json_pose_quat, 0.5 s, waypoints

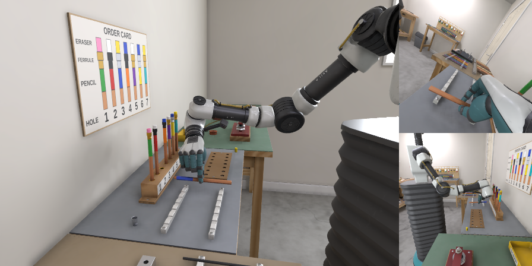R 464 -283 922, -3 40 -91, 35 86 37, 0, tips 15 35 125, 16 56 126, 6 44 68, -10 41 61, -21 40 55. Base. Camera 612 414 1254, -20 -95 -26, -98 21 -1
{"arm": {"position": [0.464, -0.283, 0.922], "rotation": [0.052, -0.173, -0.963, -0.200], "gripper": 0.000, "thumb": [0.015, 0.035, 0.125], "index": [0.016, 0.056, 0.126], "middle": [0.006, 0.044, 0.068], "ring": [-0.010, 0.041, 0.061], "little": [-0.021, 0.040, 0.055]}, "base": [0.000, 0.000, 0.000]}

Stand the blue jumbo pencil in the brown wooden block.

{"arm": {"position": [0.490, -0.308, 0.958], "rotation": [-0.090, -0.188, -0.970, -0.124], "thumb": [0.016, 0.042, 0.123], "index": [0.017, 0.050, 0.124], "little": [-0.021, 0.040, 0.054]}}
